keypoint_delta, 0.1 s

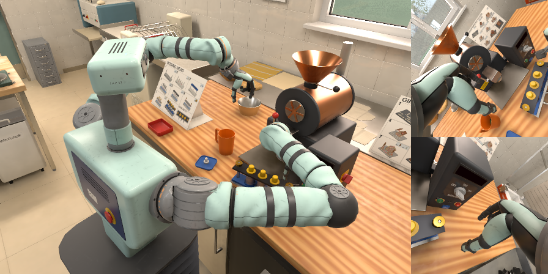R 299 656 697, -1 100 -1, 100 1 -4, 38, tips 13 3 106, 13 71 106, 5 36 62. L 126 447 886, 0 100 1, -91 0 -42, 35, tips 13 -6 105, 13 -71 105, 5 -36 63. Base. Camera 870, -1 57 82, 100 1 0

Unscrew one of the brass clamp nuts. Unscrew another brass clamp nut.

R502530534510501501494501502t500506499i500492500m500500500 L501552500503499513497500486t501491500i501507500m500500499 B500500500
